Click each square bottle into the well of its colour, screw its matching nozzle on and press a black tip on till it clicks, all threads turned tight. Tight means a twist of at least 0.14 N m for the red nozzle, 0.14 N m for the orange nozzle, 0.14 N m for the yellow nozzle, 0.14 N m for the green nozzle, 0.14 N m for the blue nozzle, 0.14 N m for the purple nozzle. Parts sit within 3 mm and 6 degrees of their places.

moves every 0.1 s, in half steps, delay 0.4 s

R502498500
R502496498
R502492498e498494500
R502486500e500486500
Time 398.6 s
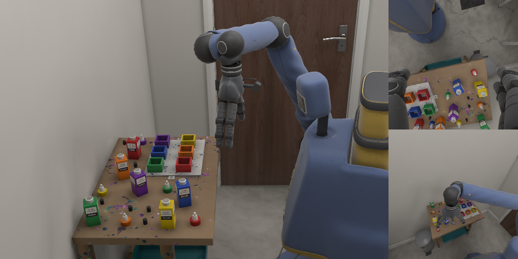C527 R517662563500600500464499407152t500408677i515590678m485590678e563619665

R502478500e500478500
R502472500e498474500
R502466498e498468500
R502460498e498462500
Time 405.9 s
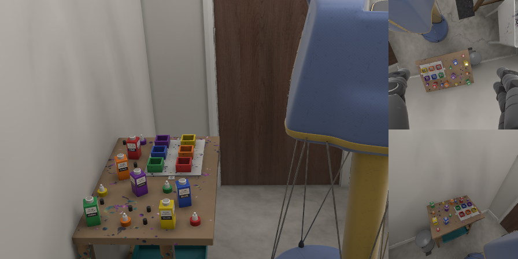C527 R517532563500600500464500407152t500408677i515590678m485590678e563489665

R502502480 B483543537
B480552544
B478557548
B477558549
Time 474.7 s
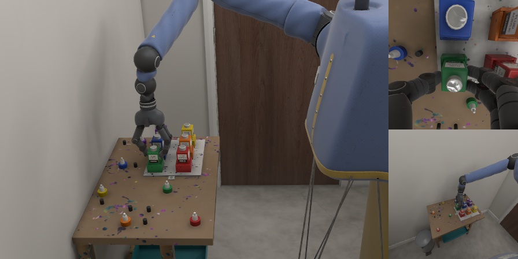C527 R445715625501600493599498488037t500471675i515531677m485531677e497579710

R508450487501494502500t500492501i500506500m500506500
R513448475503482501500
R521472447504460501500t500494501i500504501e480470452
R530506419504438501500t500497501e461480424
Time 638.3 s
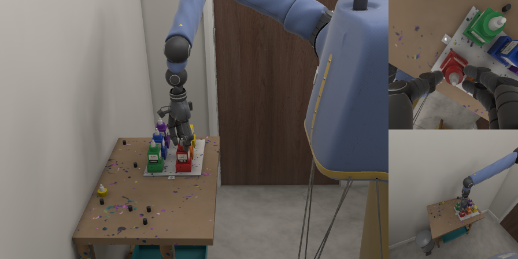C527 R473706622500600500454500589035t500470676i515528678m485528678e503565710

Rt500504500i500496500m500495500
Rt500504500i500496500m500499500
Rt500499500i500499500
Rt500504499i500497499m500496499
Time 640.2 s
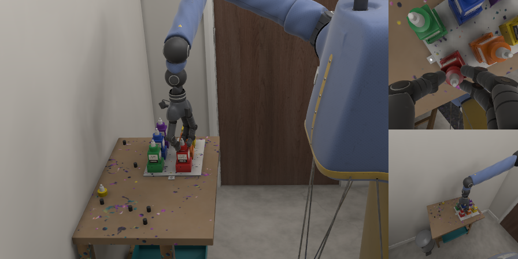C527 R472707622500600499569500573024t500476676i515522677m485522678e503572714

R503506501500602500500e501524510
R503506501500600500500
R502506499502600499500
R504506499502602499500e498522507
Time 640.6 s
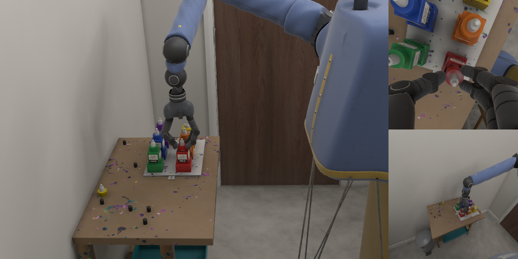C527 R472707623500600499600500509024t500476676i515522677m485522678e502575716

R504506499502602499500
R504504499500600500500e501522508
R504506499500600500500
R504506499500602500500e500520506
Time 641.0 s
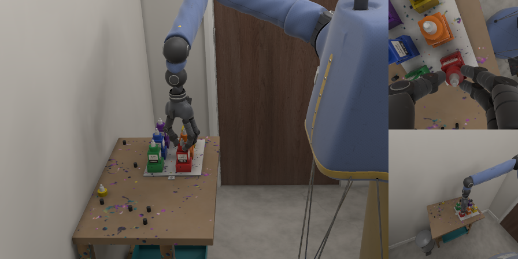C527 R472707623500600500574500433024t500476676i515522677m485522678e502580718

R504506499502602499500
R504506499502602499500e499516504
R504504499500602500500
R504506499500600500500e500520506
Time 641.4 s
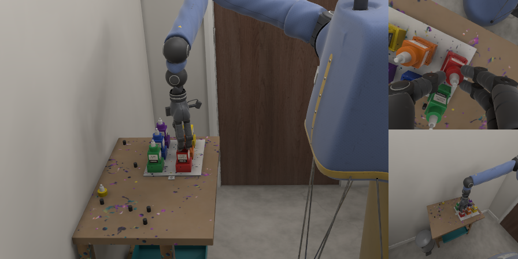C527 R473707623500600499510499401024t500476676i515522677m485522678e503583719

R504506499500594500500e500486494
R503506497502586499500e497480490
R503504497502558499500
R504504499500524500500
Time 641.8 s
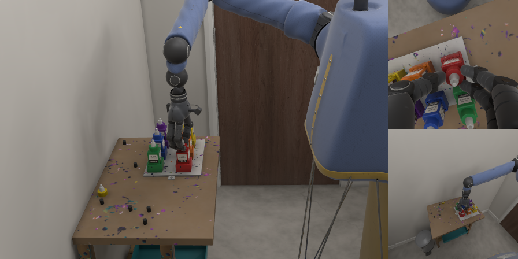C527 R473707623500600500441500419024t500476676i515522677m485522678e502585720

hold
hold
R504502499t500511497i500492498m500491498
R501498497t500505499i500497499m500496499
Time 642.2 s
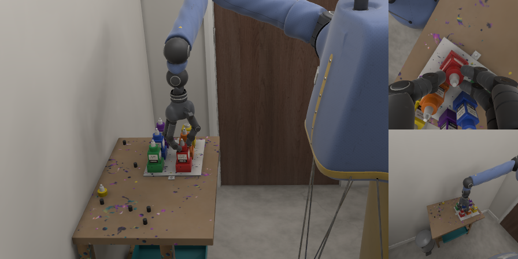C527 R473707623500600500409500458024t500476676i515522677m485522678e502582718

R501496497500490500500t500499500i500501500m500501500
R501496497500476500500t500498500i500502500m500502500e503494501
R502496499500462500500t500497500i500503500m500503500
R502496499500448500500m500503500
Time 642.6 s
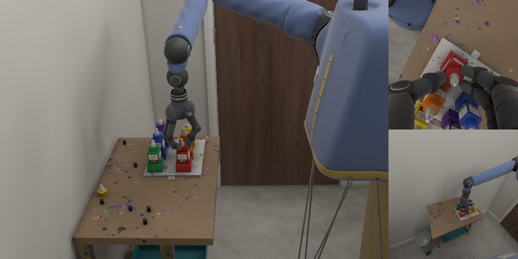C527 R473707623500600500409500458025t500475676i515523678m485523678e502582718

R502496499500428500500e504492499
R501496497500412500500
R499496498500404500500i500501500m500502500
R499498498500402500500t500499500i500502500e501490497
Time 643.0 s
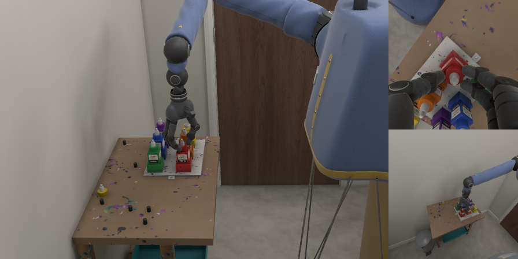C527 R473707623500600500419500441030t500473676i515525678m485525678e502581718

R499498498501402502500
R501498497501402502500t500499500e503484495
R501498497500402500500t500499500
R499498498500402500500
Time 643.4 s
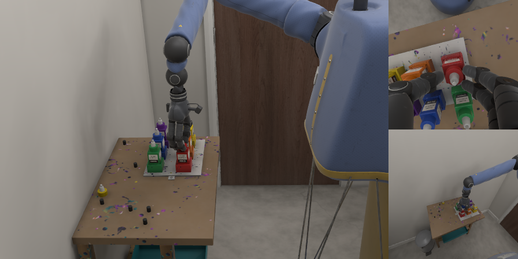C527 R473706623500600500471500404032t500472676i515526678m485527678e503579718

R501498497500402500500e501490496
R501498497500402500500
R501496496501402502500
R501498496501402502500e500488494
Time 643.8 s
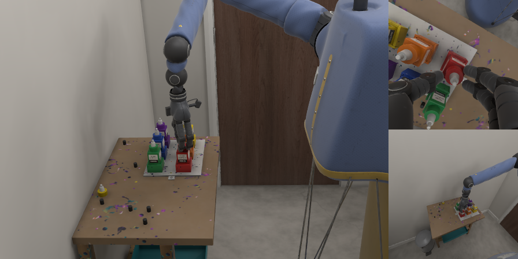C527 R472706623500600500541500409035t500471676i515528678m485528678e503575716

R501498496500402500500
R501496496500402500500e501482491
R503498497500402500500
R503496497500402500500
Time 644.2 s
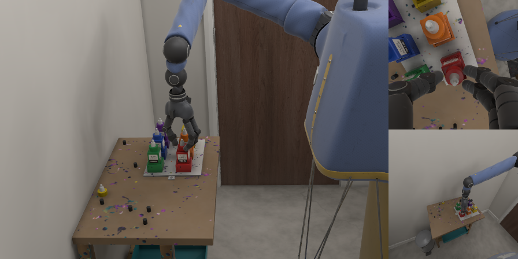C527 R472707623500600500591500458035t500470676i515528678m485528678e503573715

R503498497500402500500e500488494
R503498497500402500500
R503498495500402500500
R503498497500402500500e502486493
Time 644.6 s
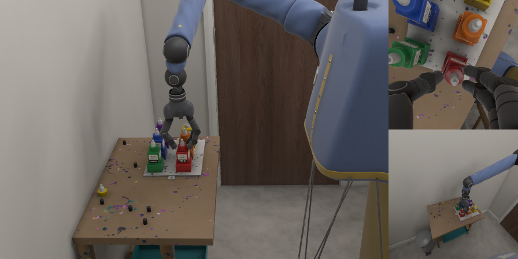C527 R472707622500600500593500537035t500470676i515528678m485528678e503568712

R504496499500402500500
R505496496498402501500e504484494
R505498496498404501500
R504498499501408502500e498522513
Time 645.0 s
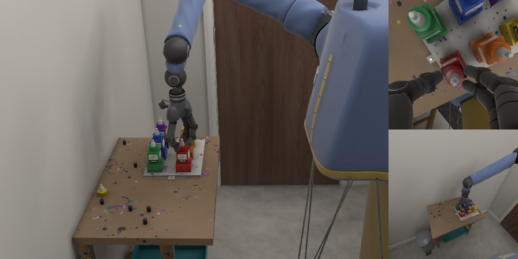C527 R472707622501600500554500584035t500470676i515528678m485528678e502566710

R502496499501418502500
R502498499500448500500
R501498497500480500500
hold
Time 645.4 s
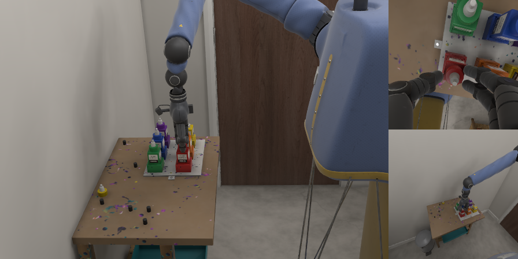C527 R473706622500600500478500597035t500470676i515528678m485528678e503563709

R503498497500500500500
hold
Rt500503500i500497500m500496500
Rt500505500i500496500m500495500
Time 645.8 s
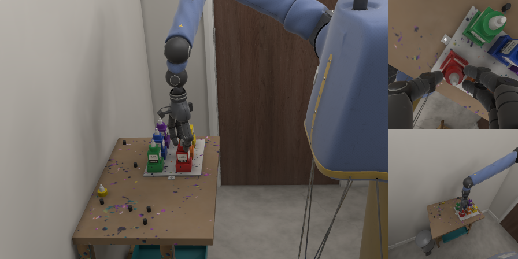C527 R473707622500600500456500590035t500470676i515528678m485528678e503564709

R501496497i500496500m500495500
Rt500505500i500496500m500495500
Rt500499500i500495500m500499500
Rt500503499i500498499m500497499
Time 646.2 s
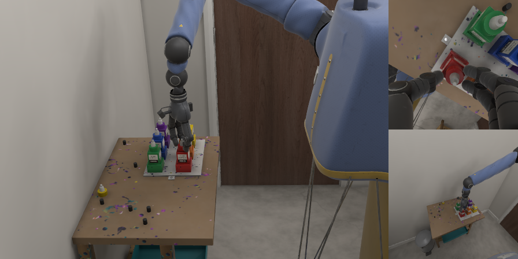C527 R473707622500600500456500590033t500472676i515527678m485527678e503564709

Rt500509497i500494498m500492497
Rt500516494i500490496m500488495
R501498497500504500500t500517494i500488496m500487495
R501500497500524500500m500487496
R501504497500550500500
R499506498500576500500
R500506500502592499500e497524509
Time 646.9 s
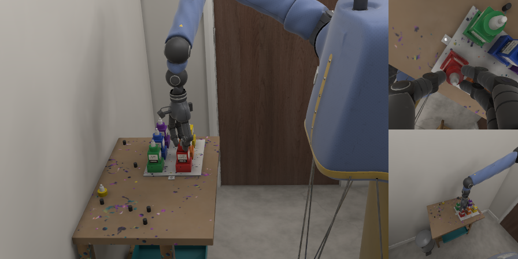C527 R473707622500600500457500590024t500476676i515523677m485523678e503564710

R500508500502600499500
R500506500500602500500e499524511
R500506500500602500500
R501506502500602500500
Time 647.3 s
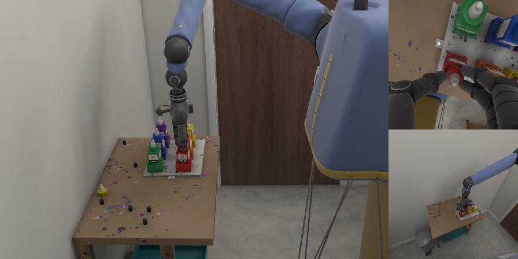C527 R473707622500600500505500600024t500476676i515523677m485522678e502568711

R501506502500602500500e500526513
R503506501502602499500
R503506501502602499500
R503506501501604502500e502524512
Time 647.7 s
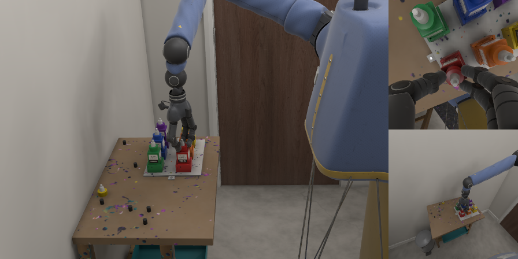C527 R472707622500600499571500571024t500476676i515523677m485522678e502572713

R503506501501604502500
R503506501502602499500e499522511
R504506501502600499500
R504506501500598500500e501520510
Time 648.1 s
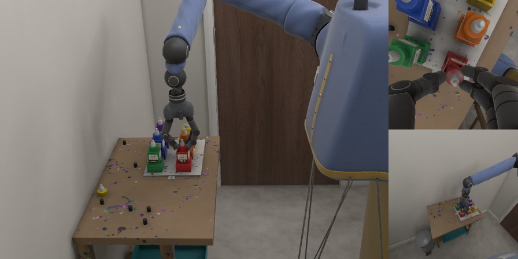C527 R472707623500600499600500504024t500476676i515523677m485522678e502575715

R504506501500598500500
R504506501500598500500
R504506501502598499500e498520507
R506506498502596499500
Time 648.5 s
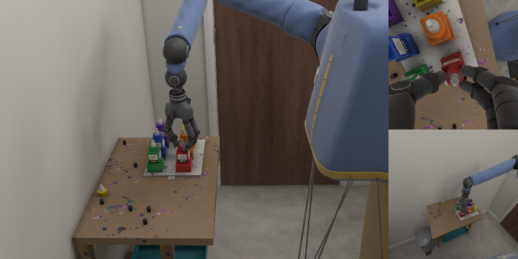C527 R472707623500600500583500444024t500476676i515523677m485522678e502578716

R506506498502590499500e497518505
R506506498500582500500
R506506498500572500500
R504506499500560500500e501510504
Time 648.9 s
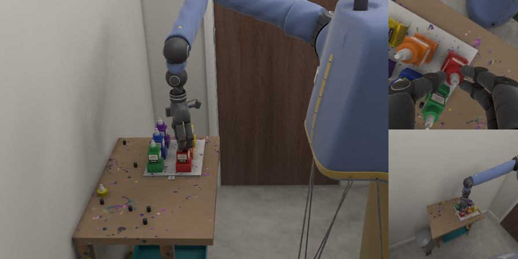C527 R473707623500600500518500402024t500476676i515523677m485522678e502581718

R504506499502548499500
R503506497502538499500
R503506497500534500500
R504506499500530500500
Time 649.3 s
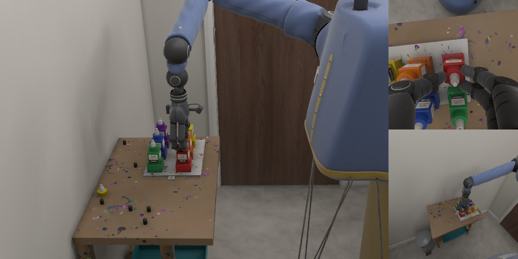C527 R473708623499600500466499406024t500476676i515523677m485522678e502583719

R504506499500528500500
R504506499499528498500
R504506499499524498500
R504506499502516499500
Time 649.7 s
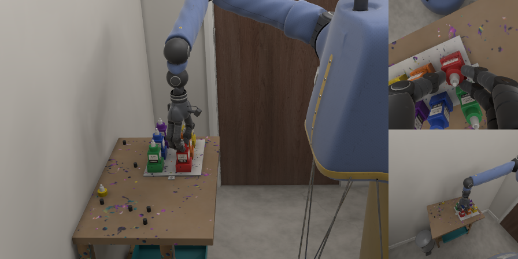C527 R473708623499600500444500417024t500476676i515523677m485522678e502584719

R503506497502510499500
R503506497500508500500
R504506499500508500500
R504504499500508500500
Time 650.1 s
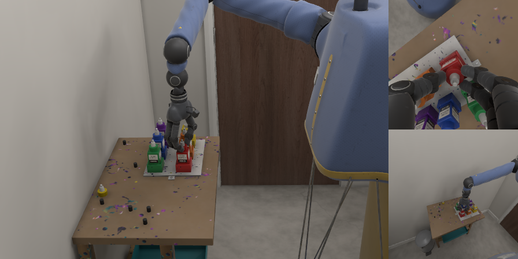C527 R473708623500600500432500427024t500476676i515523677m485522678e503585720

R501498497500500500500
hold
hold
hold
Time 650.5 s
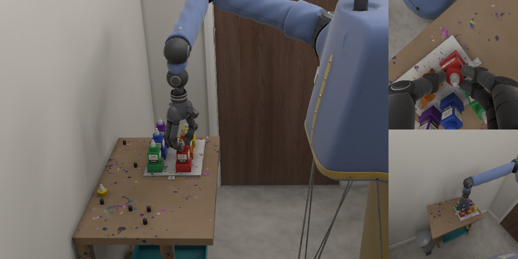C527 R473708623500600500428500431024t500476676i515523677m485523678e502586720

hold
Rt500513496i500491498m500490497
R501502497t500505499i500497499m500496499
R501500497t500499500i500501500m500501500
R501496497t500498500i500502500m500502500
R502486499t500497500i500503500m500503500e506476498
R501470497500500500500t500497500i500504500m500504500e510448492
R499446496t500489500i500512500m500512500e515442495
R491436492500496500500t500487500i500513500m500514500e513456496
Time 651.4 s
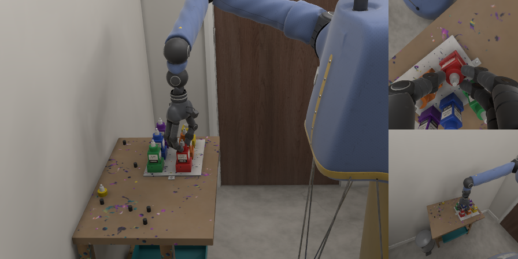C527 R473707623500600500429500429027t500475676i515524678m485524678e502585720

R460450479503484501500m500511500e493470477
R427474463503472501500e469486451
R409494454503468501500t500498500e458494436
R407504452503466503500e457498434
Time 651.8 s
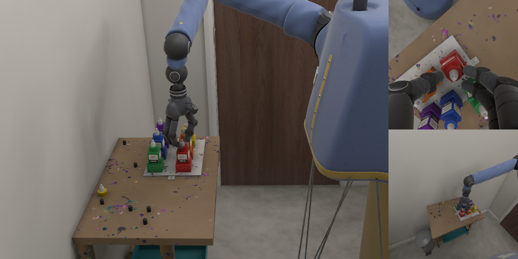C527 R473702623500600500429499429036t500470677i515529678m485528678e504577718

R409508454503466503500e457504434
R412510455503466503500e459508433
R410520456502466506500e459516433
R410532456502466506500e459522431
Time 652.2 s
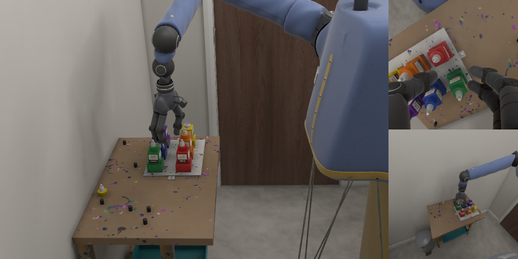C527 R457696616499600501444500417057t500460677i515539678m485539678e497571705

R407538454502466506500e460524429
R407538454502466506500e460542435
R410538456500466506500e462546436
R410538456500466506500
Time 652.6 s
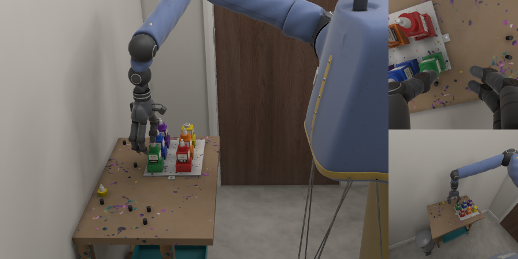C527 R437699607497600502467501406057t500460677i515539678m485539678e488573690

R410540456500466506500
R414540456500468506500
R437540468500476506500
R463534483500486506500
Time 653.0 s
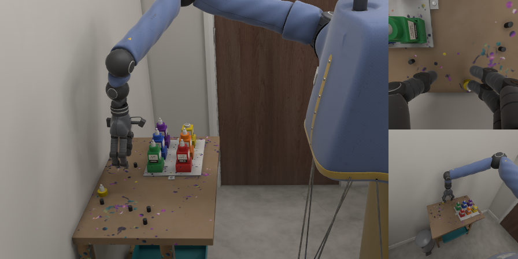C527 R417708598495600502491501400057t500460677i515539678m485539678e480580675

R485526492
R495518497
R501510497501500502500
hold
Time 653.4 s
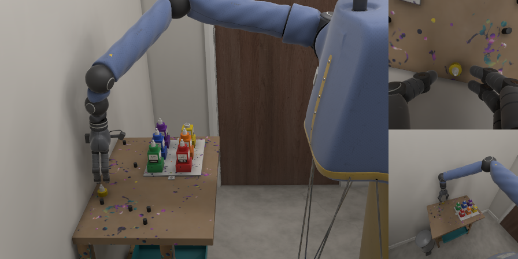C527 R401716590492600501511501401057t500460677i515539678m485539678e476587663

hold
R504498499
hold
hold
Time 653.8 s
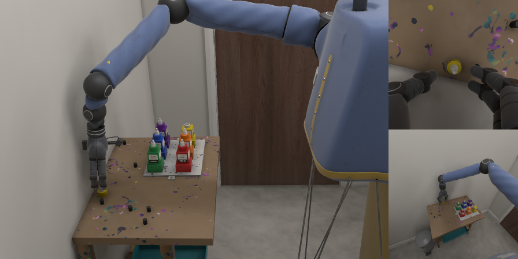C527 R400720590491600501512502401057t500460677i515539678m485539678e475589663

hold
R503498501e498502494
Re498502494
R504496499
